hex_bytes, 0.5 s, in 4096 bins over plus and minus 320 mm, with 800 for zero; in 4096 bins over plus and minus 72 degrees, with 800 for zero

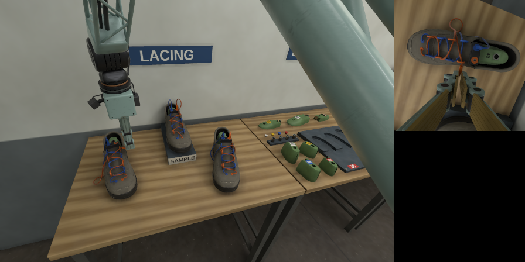R -250 445 552, -4 99 10, -43 -11 90, 5. Camera 585, 2 56 83, 100 -3 0

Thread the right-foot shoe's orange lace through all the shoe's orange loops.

6D988364E8307E4967FFF
